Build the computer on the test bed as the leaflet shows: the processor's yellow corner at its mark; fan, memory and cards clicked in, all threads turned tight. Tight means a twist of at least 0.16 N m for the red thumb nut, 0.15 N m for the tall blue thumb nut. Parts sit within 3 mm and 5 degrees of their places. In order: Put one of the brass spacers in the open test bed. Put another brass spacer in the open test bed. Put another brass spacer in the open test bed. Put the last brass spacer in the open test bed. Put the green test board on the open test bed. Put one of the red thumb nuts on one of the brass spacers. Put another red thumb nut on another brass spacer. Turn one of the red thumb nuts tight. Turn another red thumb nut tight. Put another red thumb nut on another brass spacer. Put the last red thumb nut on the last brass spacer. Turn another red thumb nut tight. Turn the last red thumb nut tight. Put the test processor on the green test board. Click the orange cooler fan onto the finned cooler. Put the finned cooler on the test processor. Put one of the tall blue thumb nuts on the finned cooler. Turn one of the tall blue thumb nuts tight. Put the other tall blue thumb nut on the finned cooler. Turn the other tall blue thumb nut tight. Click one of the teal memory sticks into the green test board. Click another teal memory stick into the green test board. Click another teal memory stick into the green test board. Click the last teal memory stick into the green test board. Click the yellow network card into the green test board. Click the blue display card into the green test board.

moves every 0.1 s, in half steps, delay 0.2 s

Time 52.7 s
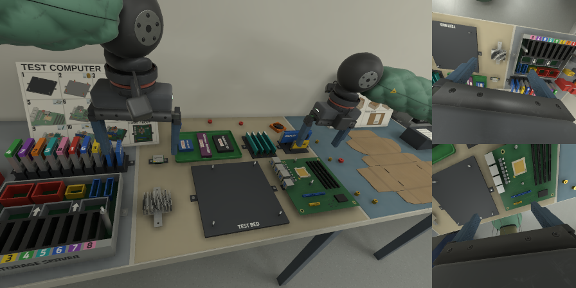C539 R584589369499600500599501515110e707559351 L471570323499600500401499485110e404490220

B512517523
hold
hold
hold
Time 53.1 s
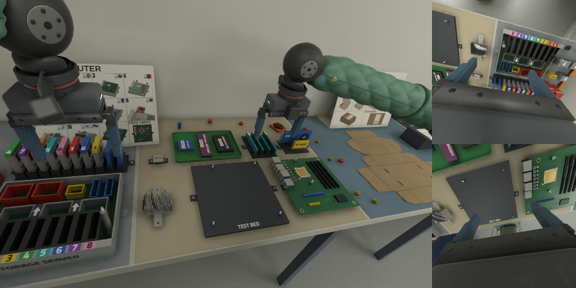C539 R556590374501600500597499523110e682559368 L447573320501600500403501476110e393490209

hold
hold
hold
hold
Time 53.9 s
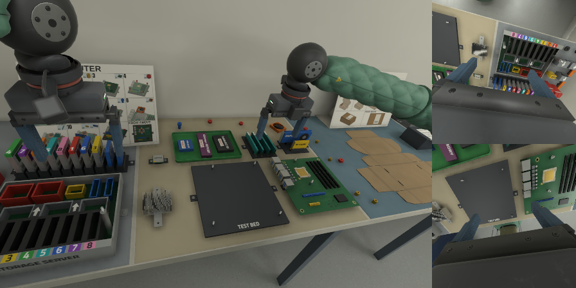C539 R558589373500600500597500523110e682559368 L449572319500600500403500477110e392490209

hold
L496500498
L496496495500498500500
L497494494
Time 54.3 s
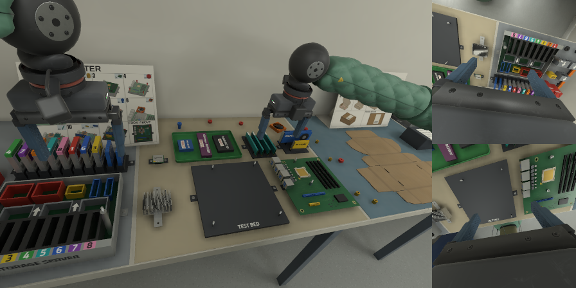C539 R559589373500600500597500523110e682559368 L450572319500600500403500477110e392490209

L495494493502498501500
L490496493503496499500
L487496491e497504496
L485498490500496500500e500500496
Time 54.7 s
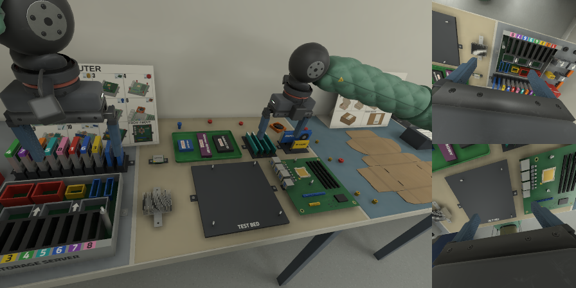C539 R559589373500600500597500523110e682559368 L448571318500600501403500475110e392491207

L485496490500494500500e500502496
L483496489501494498500e496510491
L480496487503494499500e495510488
L478498486503494499500e493512487
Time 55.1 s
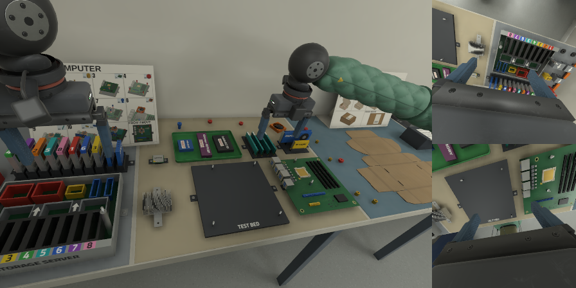C539 R559589373500600500597500523110e682559368 L444571316501600501404501472110e391493203

L478498486503492499500e493516487
L478498486501492498500e492516485
L477500483501492498500e492520485
L477502483501492498500e492522485
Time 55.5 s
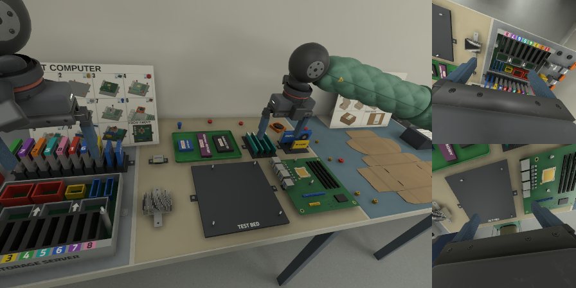C539 R559589373500600500597500523110e682559368 L439572314502600503406503467110e389497198

L477504483502492496500e491524484
L477504483502492496500
L477504483502494496500
L479508484502494496500
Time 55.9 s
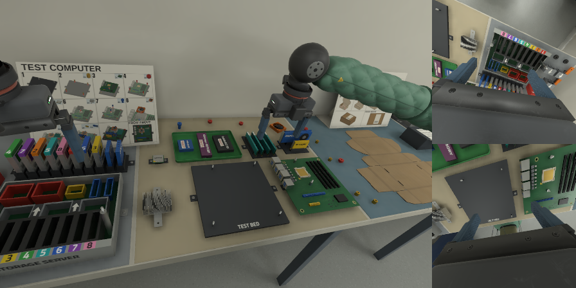C539 R559589373500600500597500523110e682559368 L434573311505600504408506462110e387504191

L481508485502492496500
L482510483502492496500e489540487
L483512484502494496500e486546488
L484514487501494494500e484550492
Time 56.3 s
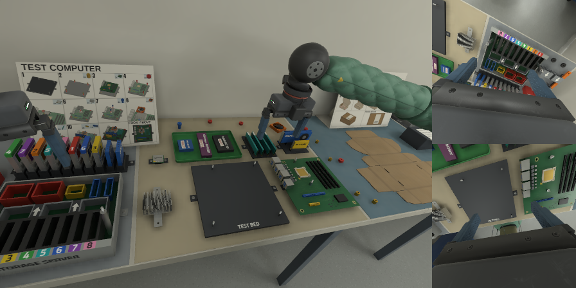C539 R559589373500600500597500523110e682559368 L430575308507600506410509457110e386510186

L488514489501494494500e484550496
L490516490500494496500e482554500
L493518492500496496500e482558504
L496518495501496494500e481564506
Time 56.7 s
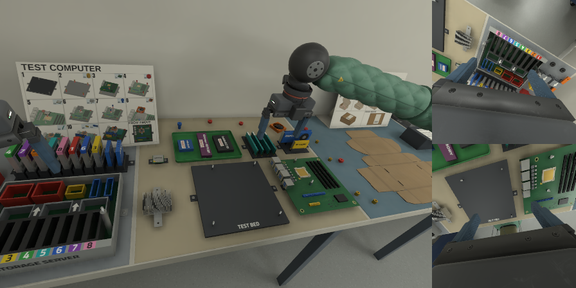C539 R559589373500600500597500523110e682559368 L426578306511599508412514454110e383520181

L499518497501498494500e481566510
L501520498500498496500e480568512
L504520502500500496500e480572521
L507520504500500496500e480574521
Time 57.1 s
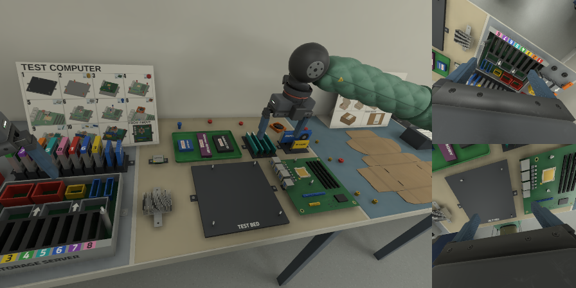C539 R559589373500600500597500523110e682559368 L425583306516598509414518452110e381530179

L510520507500500496500e481574528
L511520508500500496500e482570529
L514518512500502496500e484564534
L518516514500504496500e484566539
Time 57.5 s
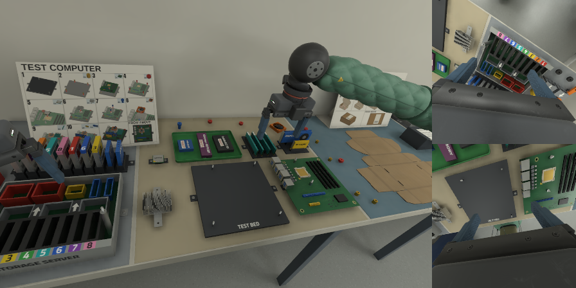C539 R559589373500600500597500523110e682559368 L426588307519598509415521451110e378541181

L521516516e485560544
L522514518499504497500e486556547
L522512518499504497500
L525512520499506497500
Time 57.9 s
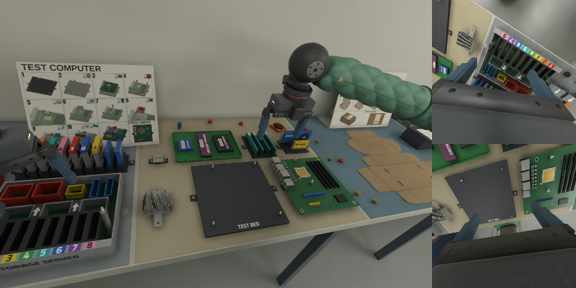C539 R559589373500600500597500523110e682559368 L429592310522597508415523453110e376552187

L527508521500506500500e491544552
L527508521499506502500
L527506521499506502500
L529506522499506502500
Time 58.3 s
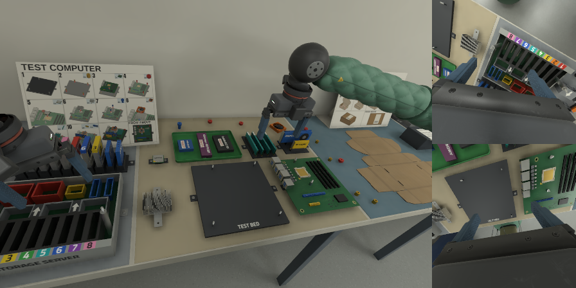C539 R559589373500600500597500523110e682559368 L434594315523597507413524456110e374559195

L529502522501506503500e496526559
L530500520501506503500e495494552
L531496523500508504500e498488560
L538494527499508506500e496490568
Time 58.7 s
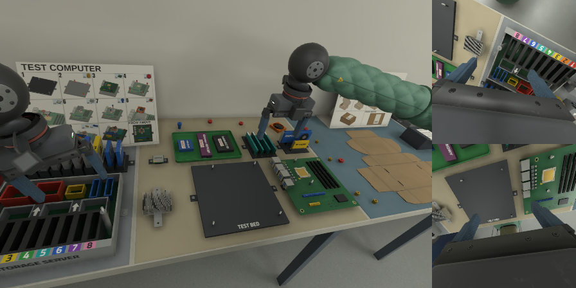C539 R559589374500600500597500523110e682559368 L438597320522597505411522459110e373567205

L539496530499510506500e500496577
L537498529499510506500e500502572
L531494523499508506500e501498562
L524496515499506506500e502496551
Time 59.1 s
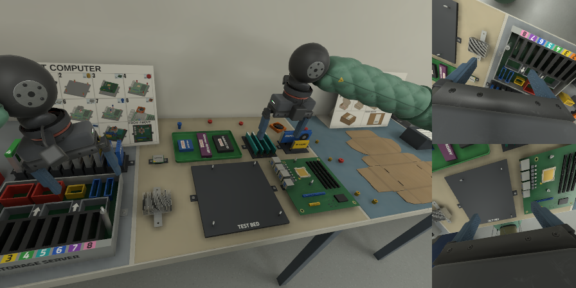C539 R559589373500600500597500523110e682559368 L445596325519598503408519465110e372565214

L524492515499506506500e503494554
L523490517501504507500e504494552
L523492517501504507500
L520492513501506507500e505488546
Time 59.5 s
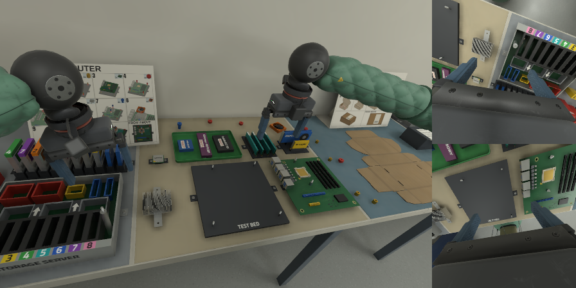C539 R559589373500600500597500523110e682559368 L449596329515599501406515469110e372564224

L519492510499506506500e503486540
L517488511499504506500e503486540
L517492511499504506500
L515492510501504507500
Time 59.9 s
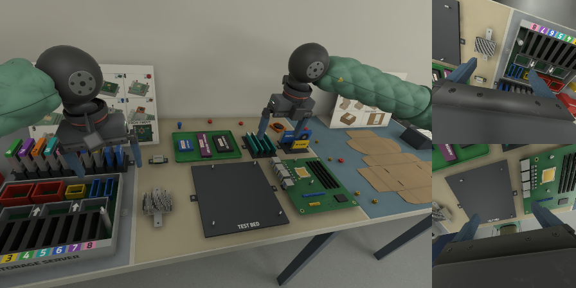C539 R559589373500600500597500523110e682559368 L453595332510599501405510472110e373561231

L514492508501504507500
L512490507501502507500
L512492507500502504500
L511492506500502504500
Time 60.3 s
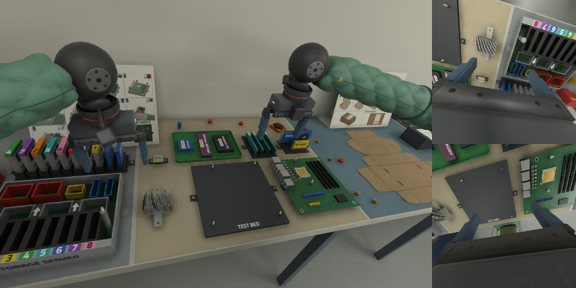C539 R559589373500600500597500523110e682559368 L456594334505600500403505475110e374560238

L509492505500502504500
Re496504503 L507492504500502504500e505462516
L506494501500502504500e504460514
L506492501e504474514
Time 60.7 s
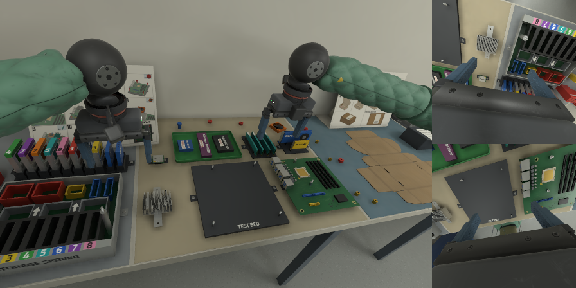C539 R559589373500600500597500523110e682559368 L457593336502600500403502476110e375560242

hold
L504496502
hold
hold
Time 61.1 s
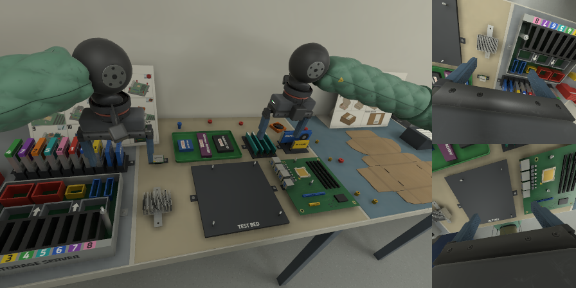C539 R559589373500600500597500523110e682559368 L458592336501600500403501476110e375554243

hold
hold
L504496497
L505494496
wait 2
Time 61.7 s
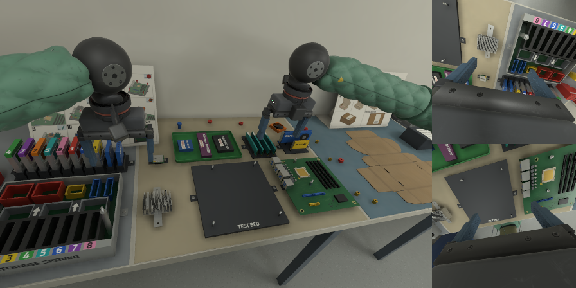C539 R559589373500600500597500523110e682559368 L458592337501600500403501476110e375554243

hold
R522506498500500500460
R548518496500500500460
R582534496500500500460
R603542494500500500460
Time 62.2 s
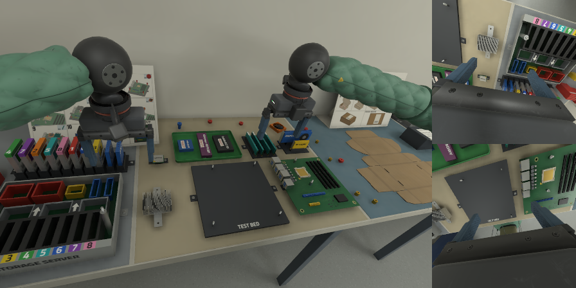C539 R560590373500600500597500523110e683559367 L458592336501600500403501476110e375554243

R615548493500500500460
R615548493500500500477e602524427
R615550493e599516421
R615550493
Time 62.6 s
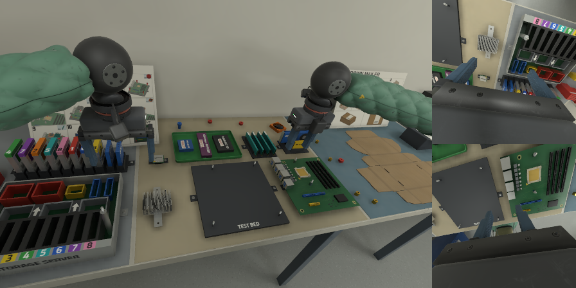C539 R579598373500600500597500523038e702564356 L458592336501600500403501476110e375554243

R615548493 L501496498
R616550494
R615548493
R615550493
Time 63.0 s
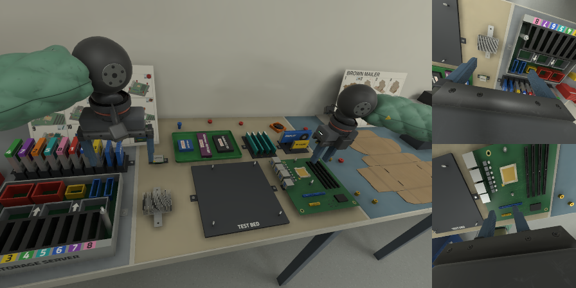C539 R603609372500600500597500523036e723567338 L458592336501600500403501476110e375554243

R615550493
R616550494
R614548495
R608548494
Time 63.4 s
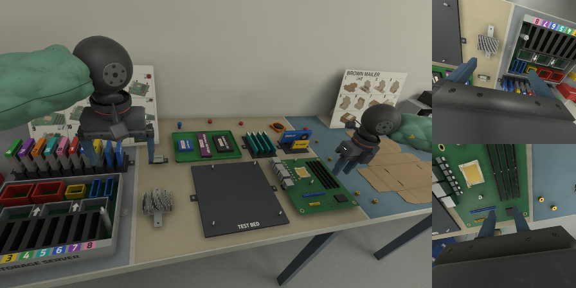C539 R626620371500600500597500523036e740568317 L458591336501600500403501476110e375554243

R591544494
R571540495
R543530496
R522522498
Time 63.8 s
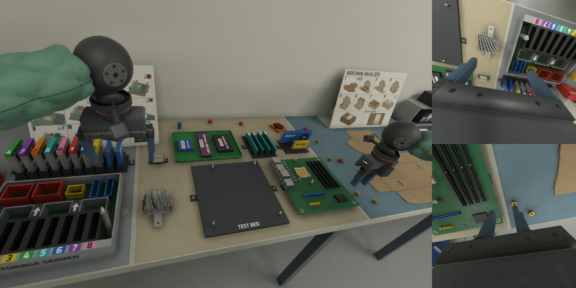C539 R649630371500600500597500523036e751566297 L458591336501600500403501476110e375554243

R507508499
hold
hold
hold
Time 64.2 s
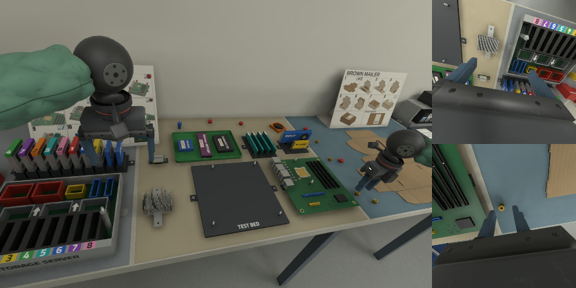C539 R655636370500600500597500523036e753565292 L458592336501600500403501476110e375554243

hold
hold
R497494496
R496494495
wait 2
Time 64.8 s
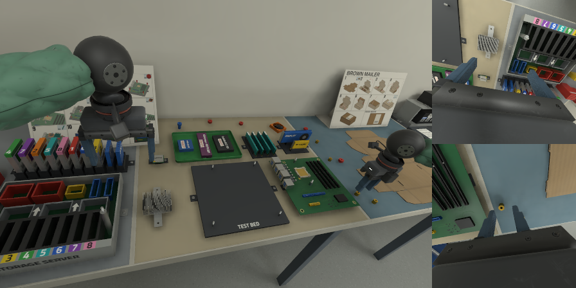C539 R655635370500600500597500523036e753565292 L458591336501600500403501476110e375554243

hold
R494510499
R491522500
R492530498
R496526498502500501500
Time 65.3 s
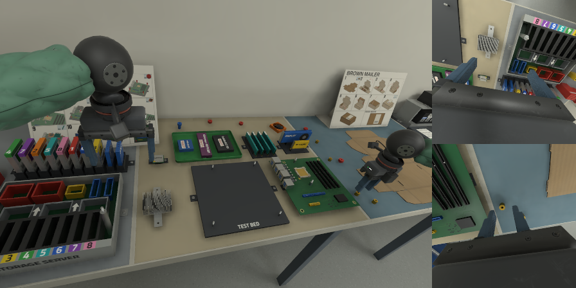C539 R654636370500600500597500523036e752565293 L458591336501600500403501476110e375554243

R498520499
R499510497
R499504497
hold
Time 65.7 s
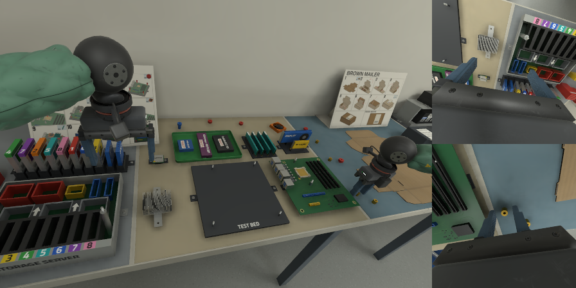C539 R653642370500600500597500523036e752566294 L458592336501600500403501476110e375554243

hold
R499496497500500500474
hold
hold
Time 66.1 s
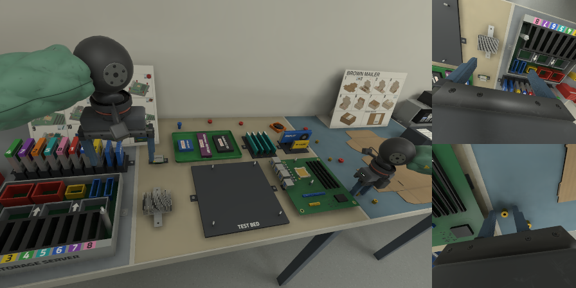C539 R653643370500600500597500523036e752567294 L458591336501600500403501476110e375554243

hold
hold
R500498500500500500497
hold
hold
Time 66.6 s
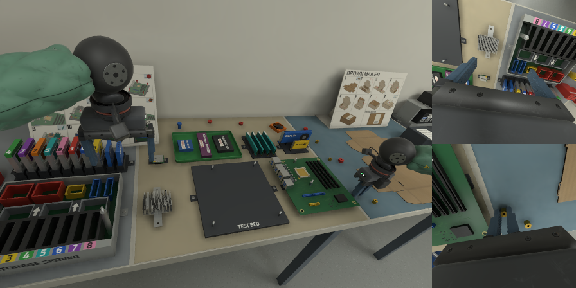C539 R653643370500600500597500523012e752567294 L458591336501600500403501476110e375554243

hold
R499478497
R496458498
R484430500
R468414505e488492535
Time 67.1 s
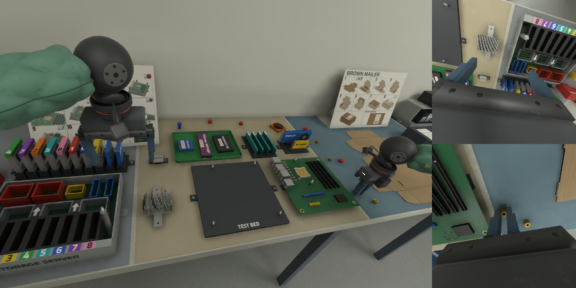C539 R653641370500600500597500523012e752566294 L458592337501600500403501476110e375554243

R436418514
R409438522
R386466528
R379484528
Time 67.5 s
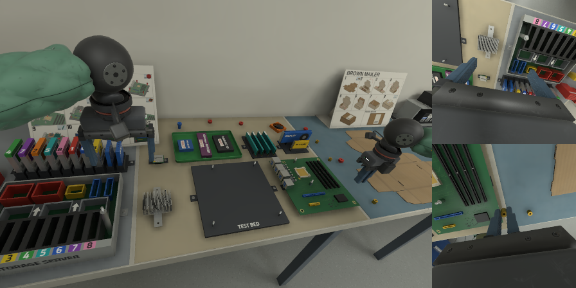C539 R644625372500600500597500523012e750565299 L458591336501600500403501476110e375554243

R375494526e420522625
R375496526
R377496527
R376496529
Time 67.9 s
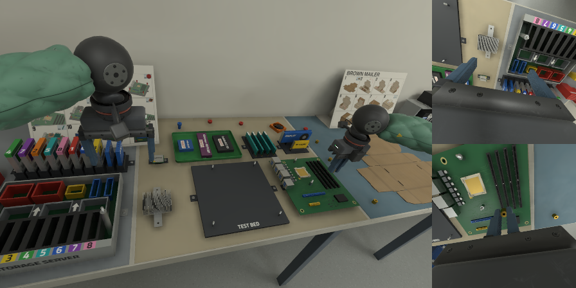C539 R619623378500600500597500523012e736570323 L458592337501600500403501476110e375554243

R379496528
R376498529e392514597
R376498529
R376498529
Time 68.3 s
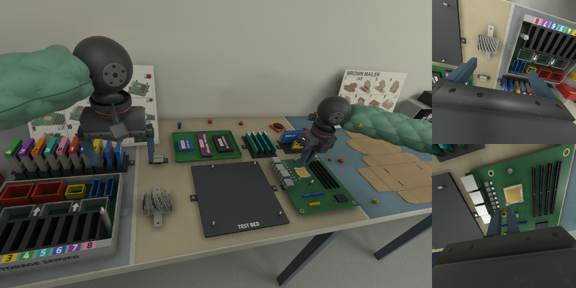C539 R593622384500600500597500523012e716574345 L458592336501600500403501476110e375554243

R381504527
R387514526
R413528519
R446536512
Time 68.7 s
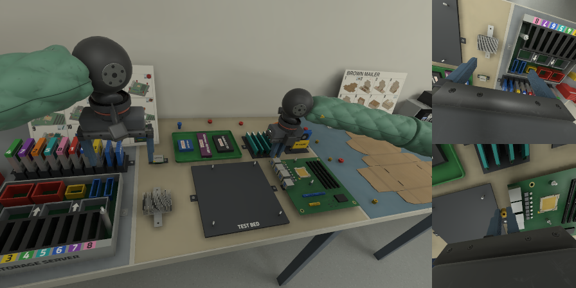C539 R567623390500600500597500523012e693576361 L458592336501600500403501476110e375554243

R477534506
R495526502
R503512499
hold
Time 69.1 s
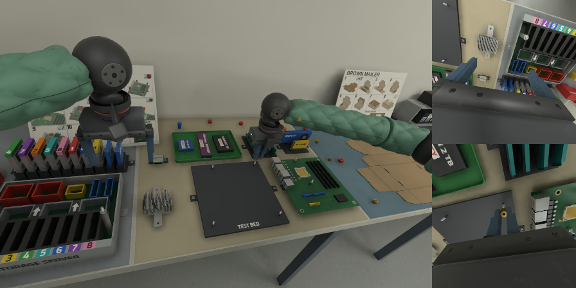C539 R557631393500600500597500523012e681580367 L458592336501600500403501476110e375554243

hold
R501498498
hold
hold
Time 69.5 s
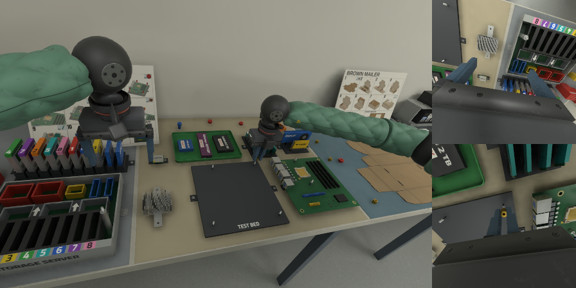C539 R557632393500600500597500523012e680581367 L458592336501600500403501476110e375554243

R505498498
R507498499
R505498498
hold
hold
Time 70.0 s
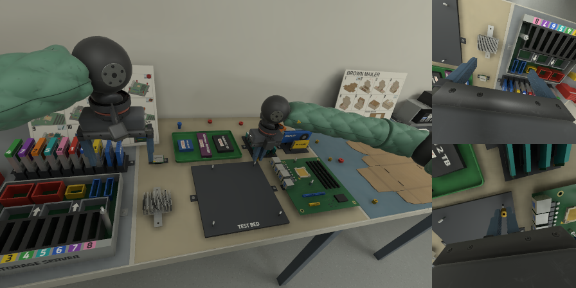C539 R557632393500600500597500523012e681581367 L458592336501600500403501476110e375554243

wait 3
R499498497
R496498498
R498500499
R500502500
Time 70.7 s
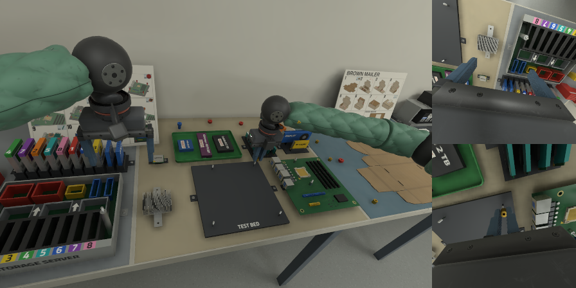C539 R557632393500600500597500523012e681581367 L458592336501600500403501476110e375554243

R503504499
R501506498
R504506497
R502506496
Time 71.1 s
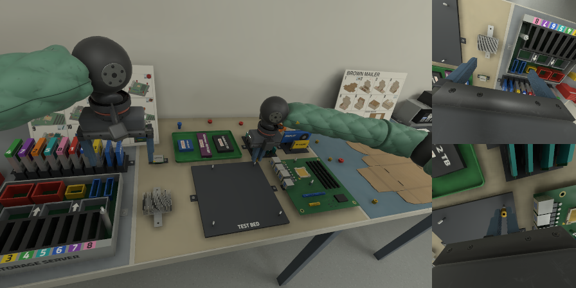C539 R557633393500600500597500523012e680582367 L458592336501600500403501476110e375554243

R503508499
R501512498
R503514499
R503516499
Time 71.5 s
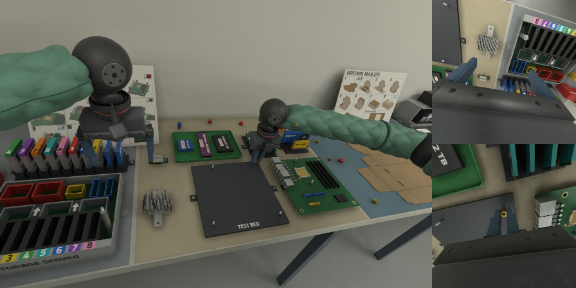C539 R557635393500600500597500523012e680582367 L458592336501600500403501476110e375554243

R503516499
R501514498
R501510498
hold
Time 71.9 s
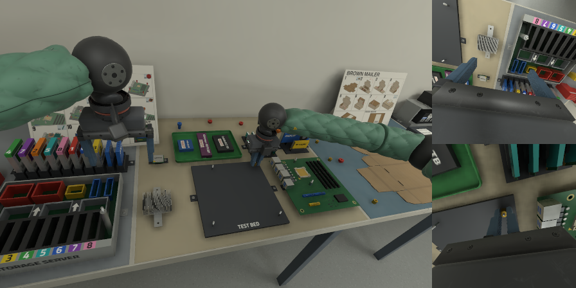C539 R557639393500600500597500523012e680584366 L458592336501600500403501476110e375554243

R503500499
hold
hold
R501498498500500500511
hold
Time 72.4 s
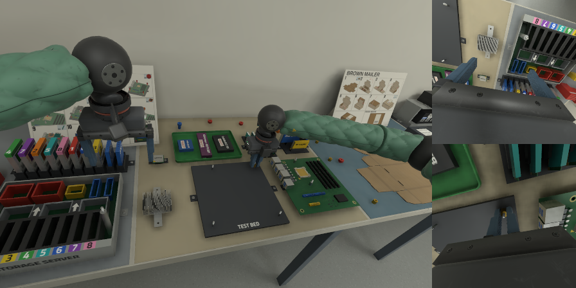C539 R557640393500600500597500523012e680585366 L458592336501600500403501476110e375554243

hold
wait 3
R503486499
R504468497
R517446502
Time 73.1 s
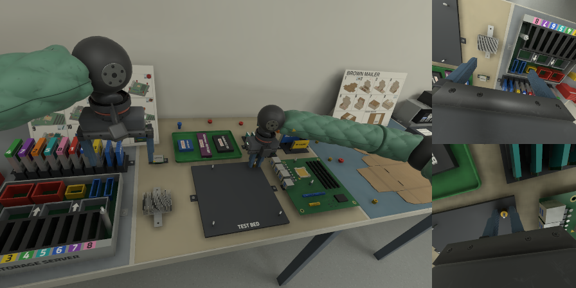C539 R556640393500600500597500523023e680585366 L458592336501600500403501476110e375554243

R541428508500498500500e529464493
R574432514500494500500e554462479
R604454521500490500500e579470463
R624480527500490500513
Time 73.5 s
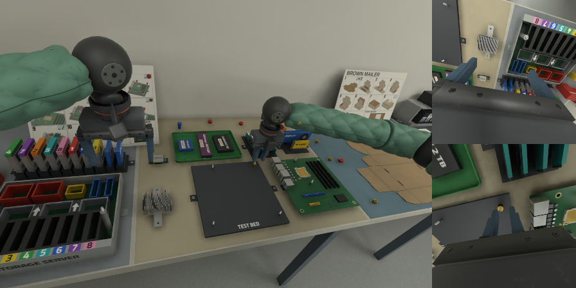C539 R560631394500600500597500524023e683580366 L458592336501600500403501476110e375554243

R633492530500490500500
R633496530500490500500
R630498528500490500500
R626498526500490500500
